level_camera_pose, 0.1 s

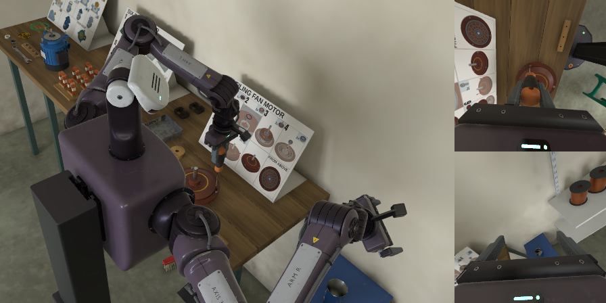R 448 840 702, 68 57 46, 32 33 -89, 110. L 65 1056 1143, -2 100 1, -69 -1 -72, 31. Base. Camera 1266, 6 67 74, 100 -9 0
R612710426568557546532533411110 L516764536498600501431499428031 B500500500

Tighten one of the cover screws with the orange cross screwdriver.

L516764535497600500470499405022
